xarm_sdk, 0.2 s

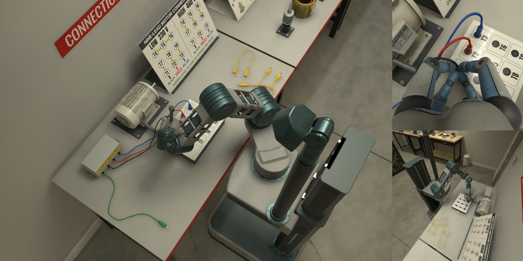R 485 54 63, 31 -53 -79, -89 14 -44, 7, tips 0 -17 155, 19 0 156, 0 9 153, -8 0 152. Base. Camera -76 613 1539, 29 -36 -89, -83 -55 -5
arm.set_servo_cartesian([485.5, 54.0, 63.0, -151.0, -25.0, -112.4])
arm.set_gripper_position(38)
arm.move_thumb(0.0, -16.8, 154.7)
arm.move_index(18.6, 0.0, 156.0)
arm.move_middle(0.0, 9.4, 152.6)
arm.move_ring(-7.7, 0.0, 152.4)
base.move(0.0, 0.0, 0.0)

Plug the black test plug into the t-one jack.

arm.set_servo_cartesian([484.6, 53.5, 61.7, -151.9, -24.9, -111.8])
arm.set_gripper_position(0)
arm.move_thumb(0.0, 0.2, 145.7)
arm.move_index(-9.4, 0.0, 138.5)
arm.move_middle(0.0, -9.6, 139.1)
arm.move_ring(11.3, 0.0, 138.9)
